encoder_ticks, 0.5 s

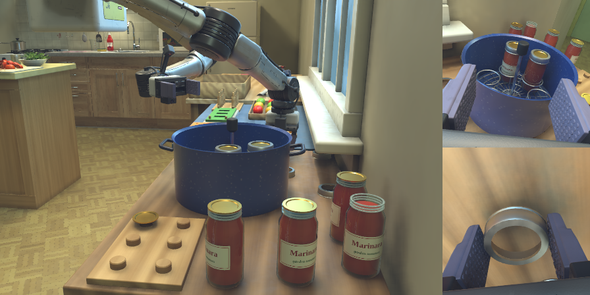R joints 65 -2 -107 45 82 -62 -21, 571 20 41, 0 0 -100, 96 -27 0, 57. L joints 55 15 -123 124 -54 -77 -80, 287 -95 229, 69 -73 -1, -73 -69 1, 72. Torso joints 437. Base. Camera 401 -1168 378, -1 96 -28, 100 1 0
2790,2020,836,2557,2978,1341,1808,57,2671,2216,649,3455,1437,1166,1137,72,437,0,0,2048

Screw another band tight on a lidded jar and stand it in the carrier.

2935,2210,837,2903,2991,1268,1850,48,2768,2304,730,3408,1634,1242,1206,13,436,0,0,2048
